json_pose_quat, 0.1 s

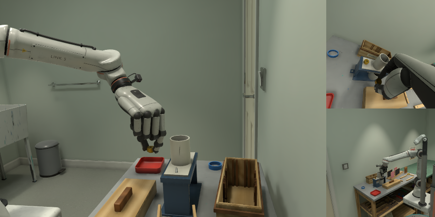R 499 212 981, 1 -1 -100, 87 -50 2, 7, tips 22 47 176, 22 88 178, 9 64 89, -14 61 80, -31 60 72. Camera 685 -520 1245, -18 96 -19, 98 17 -6
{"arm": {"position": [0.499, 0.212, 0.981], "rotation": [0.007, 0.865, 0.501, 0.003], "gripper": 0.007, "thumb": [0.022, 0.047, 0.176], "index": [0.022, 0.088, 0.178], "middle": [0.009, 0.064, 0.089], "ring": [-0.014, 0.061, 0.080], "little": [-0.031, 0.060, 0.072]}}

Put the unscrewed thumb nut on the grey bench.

{"arm": {"position": [0.489, 0.237, 0.934], "rotation": [-0.001, 0.873, 0.489, 0.000], "gripper": 0.000, "thumb": [0.022, 0.057, 0.173], "index": [0.024, 0.077, 0.175], "middle": [0.009, 0.064, 0.090]}}
